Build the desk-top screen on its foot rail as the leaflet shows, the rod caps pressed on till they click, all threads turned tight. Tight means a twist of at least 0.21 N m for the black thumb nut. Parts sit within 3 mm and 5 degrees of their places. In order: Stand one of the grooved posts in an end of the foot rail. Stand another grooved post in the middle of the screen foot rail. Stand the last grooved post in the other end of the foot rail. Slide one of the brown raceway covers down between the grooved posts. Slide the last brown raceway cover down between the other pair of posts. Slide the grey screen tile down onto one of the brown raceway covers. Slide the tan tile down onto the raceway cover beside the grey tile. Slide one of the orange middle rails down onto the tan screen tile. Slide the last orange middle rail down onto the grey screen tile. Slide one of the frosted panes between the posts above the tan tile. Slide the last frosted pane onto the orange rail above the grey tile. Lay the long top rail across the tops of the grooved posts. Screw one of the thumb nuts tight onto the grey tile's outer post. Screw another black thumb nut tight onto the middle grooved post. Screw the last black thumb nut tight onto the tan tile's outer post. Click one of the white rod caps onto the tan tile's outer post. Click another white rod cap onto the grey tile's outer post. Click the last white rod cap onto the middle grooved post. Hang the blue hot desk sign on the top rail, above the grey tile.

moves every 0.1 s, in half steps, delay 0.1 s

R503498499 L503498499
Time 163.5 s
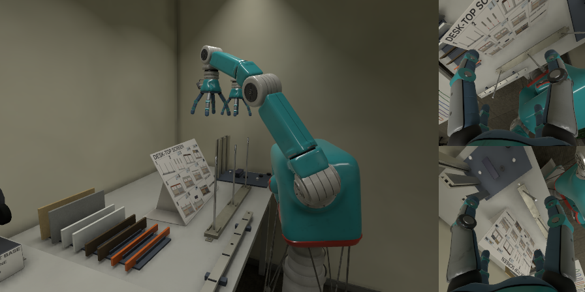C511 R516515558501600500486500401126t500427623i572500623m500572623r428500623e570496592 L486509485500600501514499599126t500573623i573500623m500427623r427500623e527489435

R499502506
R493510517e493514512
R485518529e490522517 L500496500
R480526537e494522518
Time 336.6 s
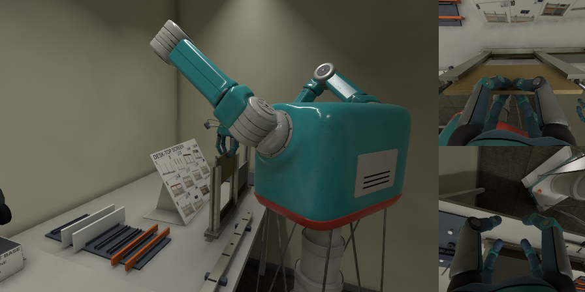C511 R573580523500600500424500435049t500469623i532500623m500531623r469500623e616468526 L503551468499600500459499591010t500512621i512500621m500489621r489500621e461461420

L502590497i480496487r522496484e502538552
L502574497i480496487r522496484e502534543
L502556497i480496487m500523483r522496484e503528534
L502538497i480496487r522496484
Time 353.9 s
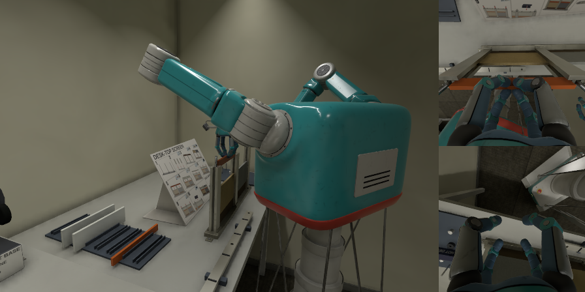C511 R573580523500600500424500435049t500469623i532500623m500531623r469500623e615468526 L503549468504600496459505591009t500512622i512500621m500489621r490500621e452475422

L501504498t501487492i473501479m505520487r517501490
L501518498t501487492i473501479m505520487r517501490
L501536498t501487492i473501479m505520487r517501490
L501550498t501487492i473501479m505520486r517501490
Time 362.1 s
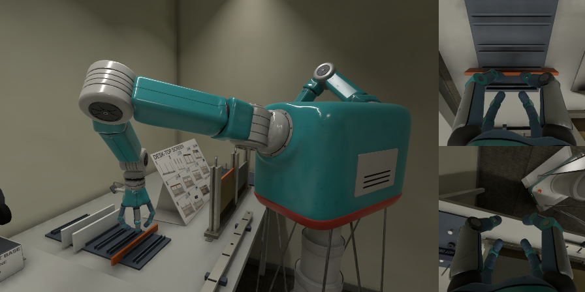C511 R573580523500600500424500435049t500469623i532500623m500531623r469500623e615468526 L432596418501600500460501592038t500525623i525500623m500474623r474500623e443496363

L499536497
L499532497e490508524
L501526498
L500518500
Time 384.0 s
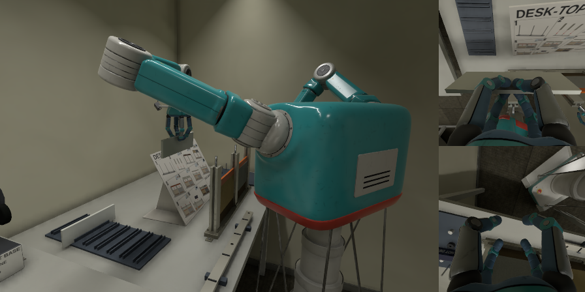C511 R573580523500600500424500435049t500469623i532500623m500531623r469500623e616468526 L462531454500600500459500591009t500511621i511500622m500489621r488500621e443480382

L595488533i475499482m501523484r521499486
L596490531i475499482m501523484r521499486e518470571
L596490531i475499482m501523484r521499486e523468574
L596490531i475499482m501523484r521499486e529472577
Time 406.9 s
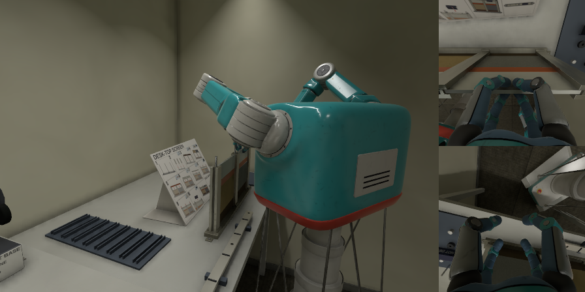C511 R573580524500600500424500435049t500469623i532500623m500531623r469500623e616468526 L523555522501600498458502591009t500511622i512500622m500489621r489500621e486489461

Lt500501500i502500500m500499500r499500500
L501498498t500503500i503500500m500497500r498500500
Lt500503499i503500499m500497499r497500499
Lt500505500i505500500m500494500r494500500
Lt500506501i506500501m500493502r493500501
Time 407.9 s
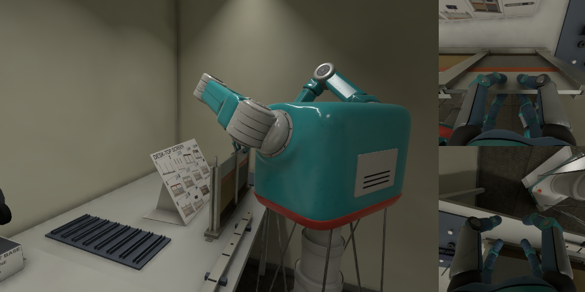C511 R573580524500600500424500435049t500469623i532500623m500531623r469500623e616468526 L523555522501600498458502591027t500520623i520500623m500480623r480500623e486489461

L475436487r489500500
L448438474
L427440466t500503500
L417444463502500501500
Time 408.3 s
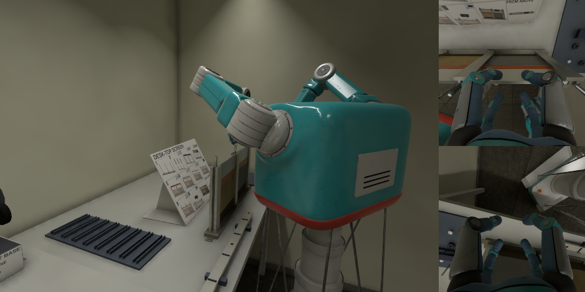C511 R573580524500600500424500435049t500469623i532500623m500531623r469500623e616468526 L517543519501600499458502591048t500531623i531500623m500469623r470500623e482483457

L414446461
L415448459
L417448460499500502500
L422450463
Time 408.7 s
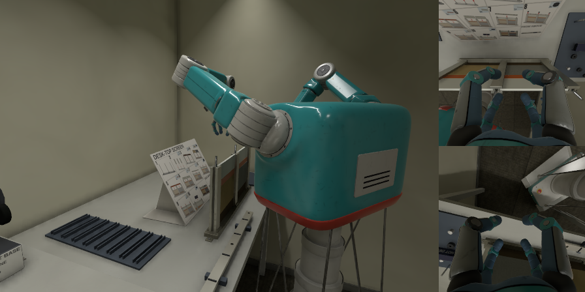C511 R573580523500600500424500435049t500469623i532500623m500531623r469500623e616468526 L498532511501600500458501591050t500532623i532500623m500468623r468500623e468477445

L437458470
L453470477502500501500
L475482487
L493492496
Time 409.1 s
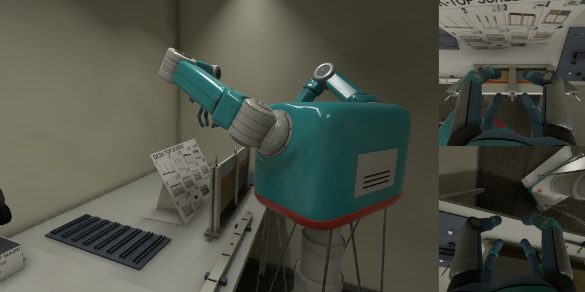C511 R573580523500600500424500435049t500469623i532500623m500531623r469500623e616468526 L484523504500600500458500591050t500532623i532500623m500468623r468500623e461474436

hold
hold
R501482498
R501464498
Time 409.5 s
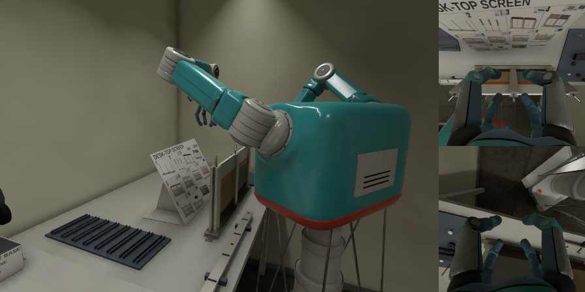C511 R573580524500600500424500435049t500469623i532500623m500531623r469500623e616468526 L482523504500600500458500591050t500532623i532500623m500468623r468500623e461474435

R501448498
R501436498
R501416498
R502400497
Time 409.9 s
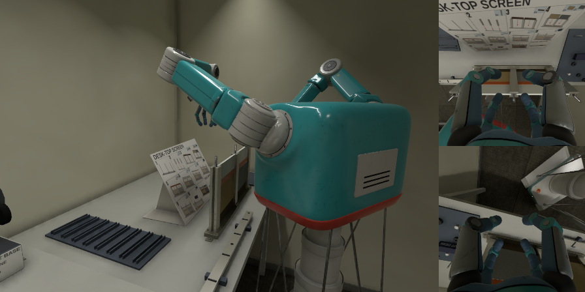C511 R573568524500600500424500435049t500469623i532500623m500531623r469500623e625461522 L482523504500600500458500591050t500532623i532500623m500468623r468500623e461474435

R502402497
R501414498
R501432498
R501450498
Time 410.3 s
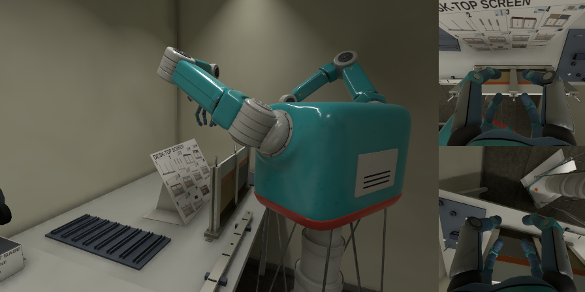C511 R573550523500600500424500435049t500469623i532500623m500531623r469500623e633456518 L483523504500600500458500591050t500532623i532500623m500468623r468500623e461474435

R501472498
hold
hold
hold
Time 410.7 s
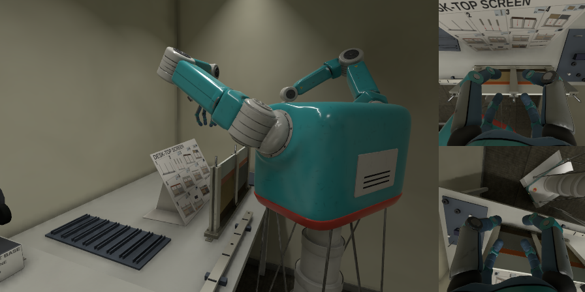C511 R573543523500600500424500435049t500469623i532500623m500531623r469500623e636454517 L483523504500600500458500591050t500532623i532500623m500468623r468500623e461474435

hold
hold
B499500505
B496500514
B494500527
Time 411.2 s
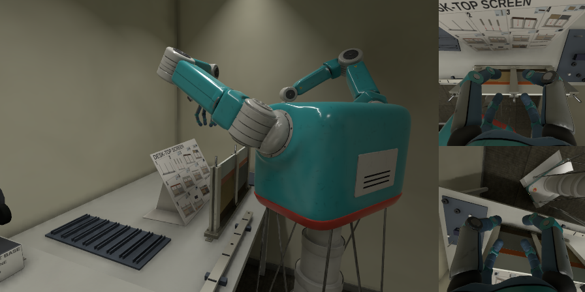C511 R572544523500600499424500435049t500469623i532500623m500531623r469500623e636454517 L482523503500600500457500590050t500532623i532500623m500468623r468500623e461474435

R500496496 L501496494 B491501537
B489502546
L499498497 B487503557
R498496499 B485504566
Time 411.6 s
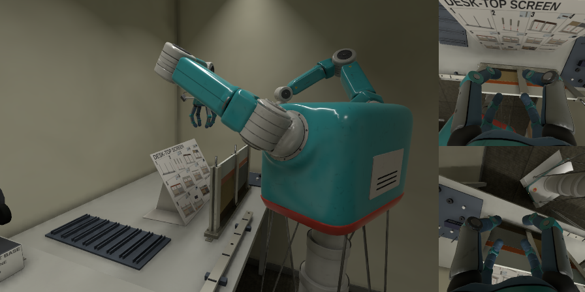C511 R565544519500600500432500427049t500469623i532500623m500531623r469500623e629454519 L477523490500600500448500585050t500532623i532500623m500468623r468500623e463474421

B483505576
L501498498 B482507586
L499498497 B481508594
R498498499 B479510599
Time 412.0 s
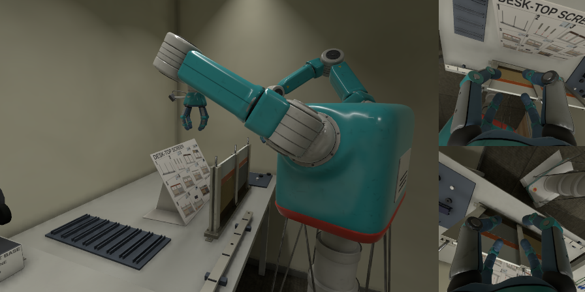C511 R552543510500600500445500416049t500469623i532500623m500531623r469500623e616454521 L471523466500600500434500575050t500532623i532500623m500468623r468500623e469474397

R498498499500498500500 B478512603
R501498498 B478514604
B478517603
B479519600
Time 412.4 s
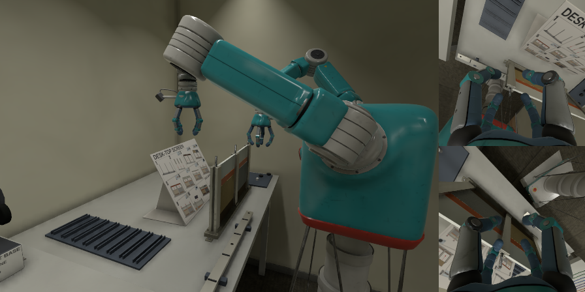C511 R538543497500600500466500406049t500469623i532500623m500531623r469500623e598454523 L469523436500600500419500558050t500532623i532500623m500468623r468500623e482474369

B480521595
B481524589
B483526582
B485528573
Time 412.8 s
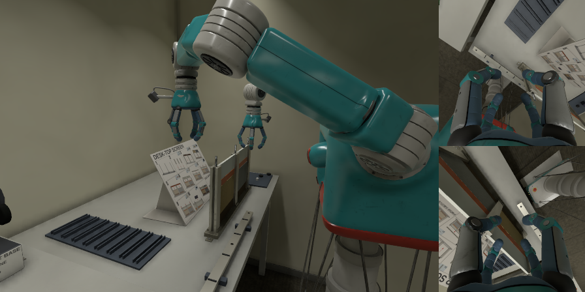C511 R528543484500600500485500401049t500469623i532500623m500531623r469500623e582454520 L472523410500600500409500541050t500532623i532500623m500468623r468500623e499474346

R502498501 B488530564
B491532555
B495533542
R502498501500502500500
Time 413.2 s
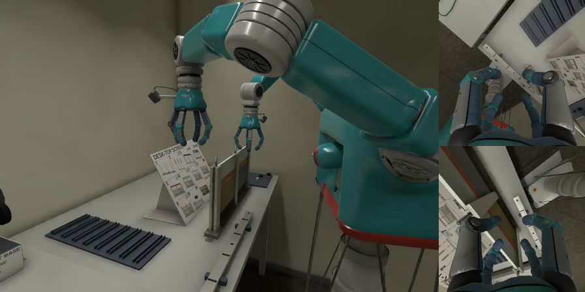C511 R523543475500600500497500400049t500469623i532500623m500531623r469500623e570454517 L477523395500600500405500530050t500532623i532500623m500468623r468500623e513474332

L500496500
hold
L505496503
hold
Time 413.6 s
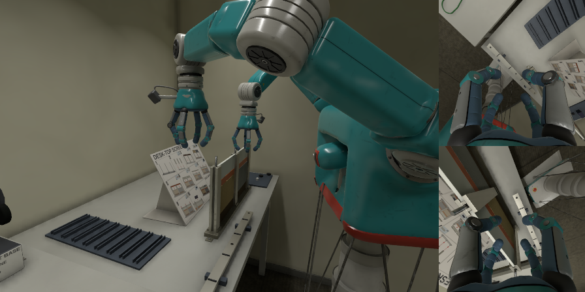C511 R523544473501600500498500400049t500469623i532500623m500531623r469500623e569454516 L478523393500600500404500528050t500532623i532500623m500468623r468500623e515474331

hold
hold
hold
hold
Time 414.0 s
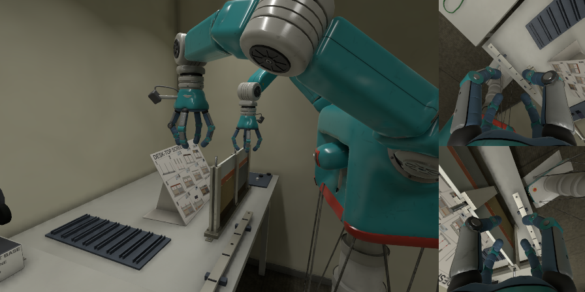C511 R522544473500600500499500400049t500469623i532500623m500531623r469500623e568454516 L478523392500600500404500527050t500532623i532500623m500468623r468500623e516474330

R502498501
R499498497500498500500t500494500i506500500m500506500r494500500 B500500500
R499498490500490500500t500492500i508500500m500508500r492500500
R503496479500480500500
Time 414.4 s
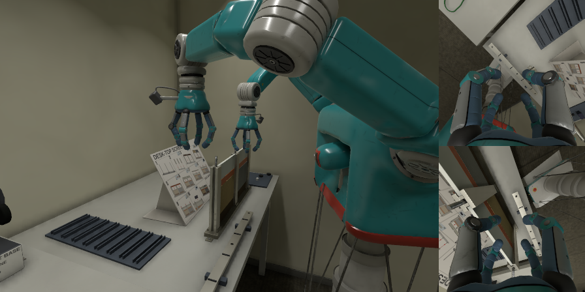C511 R521544471501600500503500400055t500466623i534500623m500534623r466500623e568454515 L479523389500600500403500525050t500532623i532500623m500468623r468500623e518474329

R498500480500476500500 L499498509500502500500
R494504478500470500500m500502500r498500500 L496500514
R497500466500464500500 L503496502
R494496459500462500500 L507494492
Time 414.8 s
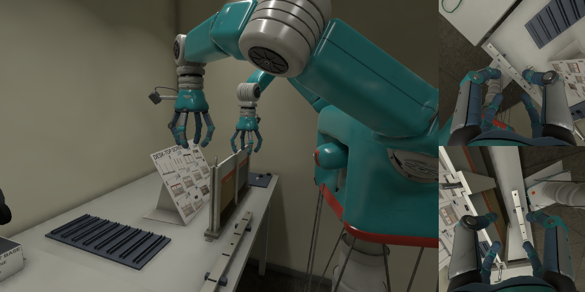C511 R521544467501600500522500402065t500461623i539500623m500539623r461500623e565455514 L478523393500600500404500528050t500532623i532500623m500468623r468500623e516474331

R488500461500462500500 L502498492
R489502463500462500500 L499500495
R491500464499464502500 L502498497500498500500
R495498465499464502500
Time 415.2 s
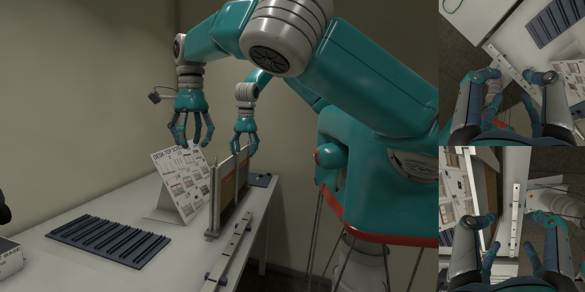C511 R518545459501600500549500413065t500461623i539500623m500539623r461500623e559457509 L478523392500600500404500528050t500532623i532500623m500468623r468500623e516474330

R495500465500464500500
R493502465500464500500
R491500464500462500500 L499498497
R493500465500462500500
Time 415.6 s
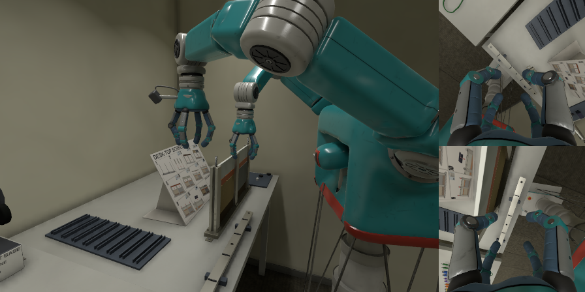C511 R517545451501600500571500430065t500461623i539500623m500539623r461500623e554459505 L478523392500600500404500527050t500532623i532500623m500468623r468500623e516474330

R493500465499464502500 L503496499
R493500465500464500500
R493500465500464500500
R494500464500464500500
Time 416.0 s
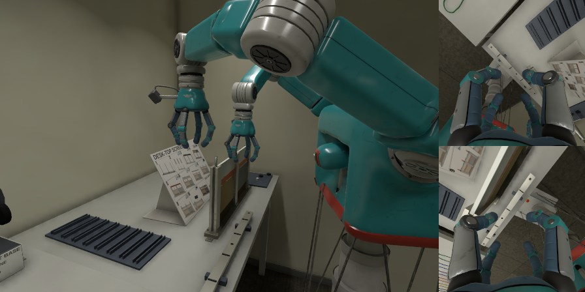C511 R515546443501600500588499453065t500461623i539500623m500539623r461500623e550462500 L478523392500600500404500527050t500532623i532500623m500468623r468500623e516474330

R494502466500464500500
R494506466499464502500
R493514465499464502500
R493522465500464500500
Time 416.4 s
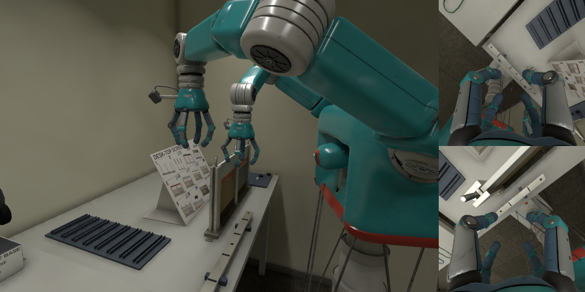C511 R513548436500600500598500479065t500461623i539500623m500539623r461500623e545466495 L478523392500600500404500527050t500532623i532500623m500468623r468500623e516474330

R493528465500462500500
R493530465500462500500e480524467
R493530465499464502500
R493536465499464502500
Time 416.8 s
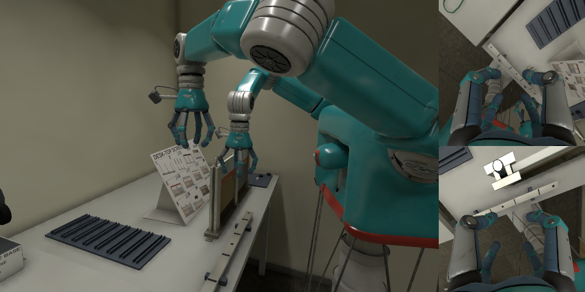C511 R511554428501600500600499508065t500461623i539500623m500539623r461500623e540471489 L478523392500600500404500527050t500532623i532500623m500468623r468500623e516474330

R494554466500466500500
R494574471500470500500
R496590479500478500500
R498598487499486502500
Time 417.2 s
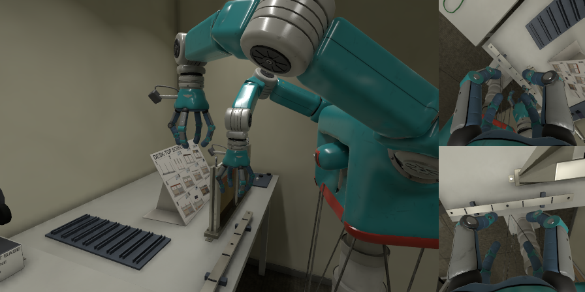C511 R509568421501600500595499532065t500461623i539500623m500539623r461500623e535481482 L478523391500600500404500527050t500532623i532500623m500468623r468500623e516474330

R499594490499490502500
R500582493500492500500
R499564495500494500500
R500546496501496503500
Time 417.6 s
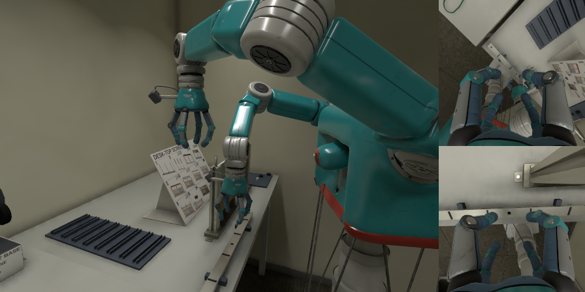C511 R509589419501600500592499539065t500461623i539500623m500539623r461500623e531494477 L478523391500600500404500527050t500532623i532500623m500468623r468500623e516474330

R502532497
R501522498500498500500
R502510501
R502502501 L502498501
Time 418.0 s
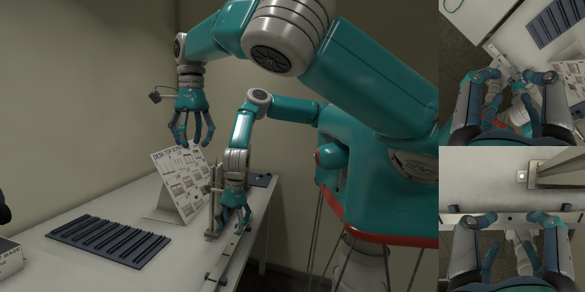C511 R508596419500600500591500541065t500461623i539500623m500539623r461500623e530500474 L478523391500600500404500527050t500532623i532500623m500468623r468500623e516474330

hold
hold
hold
hold
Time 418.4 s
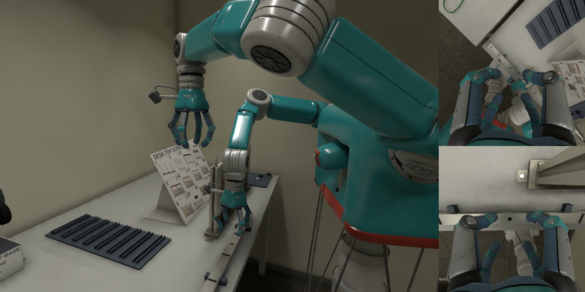C511 R508596419500600500591500541065t500461623i539500623m500539623r461500623e529501474 L478523391500600500404500527050t500532623i532500623m500468623r468500623e516474330

R501496498
hold
R500496500
R500496500
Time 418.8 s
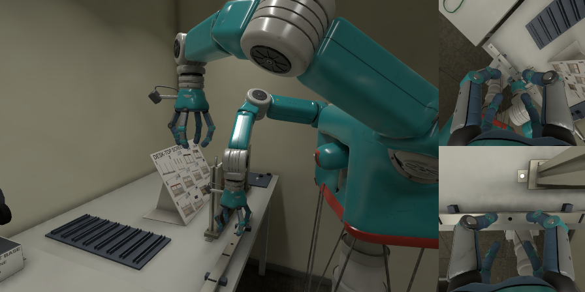C511 R508596419500600500591500541065t500461623i539500623m500539623r461500623e529501474 L478523391500600500404500527050t500532623i532500623m500468623r468500623e516474330

hold
hold
hold
hold
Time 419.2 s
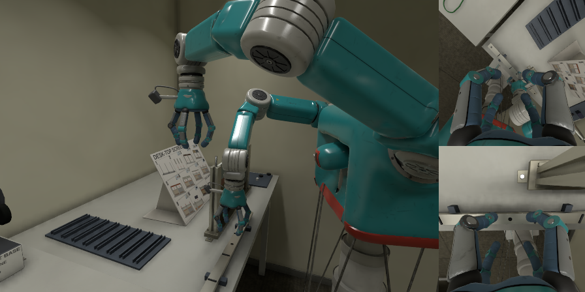C511 R508596419500600500591500541065t500461623i539500623m500539623r461500623e529501474 L478523391500600500404500527050t500532623i532500623m500468623r468500623e516474330

hold
R505520496
R506542494
R504548493499498502500
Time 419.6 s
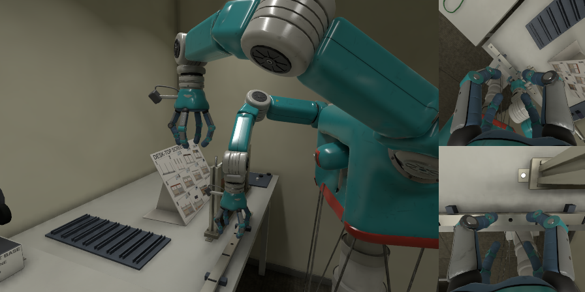C511 R509599418501600500591500541065t500461623i539500623m500539623r461500623e529502474 L478523392500600500404500527050t500532623i532500623m500468623r468500623e516474330

R503544495
R504536498
R503528499
R503520499
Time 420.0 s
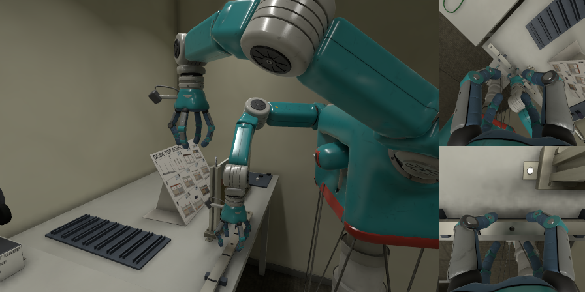C511 R509608417500600500591500542065t500461623i539500623m500539623r461500623e529509471 L478523391500600500404500527050t500532623i532500623m500468623r468500623e516474330

R501512498
R500504500
R502500501
hold
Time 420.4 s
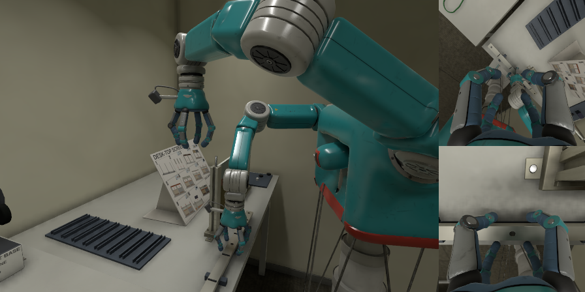C511 R509611417500600500591500542065t500461623i539500623m500539623r461500623e529512470 L478523391500600500404500527050t500532623i532500623m500468623r468500623e516474330

hold
Rt500504500i496500500m500496500r504500500
Rt500512500i488500500m500488500r512500500
Rt500512500i488500500
